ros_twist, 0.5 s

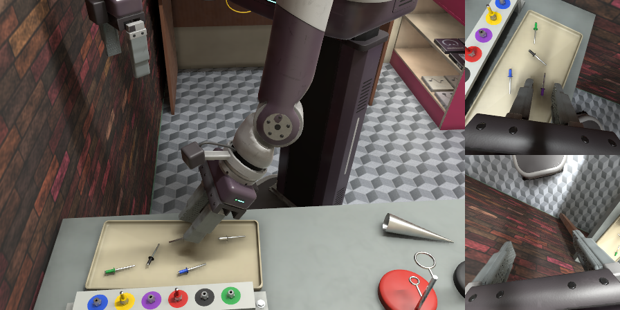R 413 -38 196, 0 0 -100, 0 100 0, 94. L 477 241 40, 53 -25 -81, -41 -91 0, 32. Camera 698 606 542, -49 -59 -65, -77 64 0

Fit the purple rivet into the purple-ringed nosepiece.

right_twist: {linear: {x: 0.000, y: 0.000, z: 0.000}, angular: {x: 0.00, y: 0.00, z: 0.00}}
right_gripper: {position: 0.094}
left_twist: {linear: {x: 0.000, y: -0.006, z: -0.029}, angular: {x: 0.00, y: 0.00, z: 0.00}}
left_gripper: {position: 0.019}
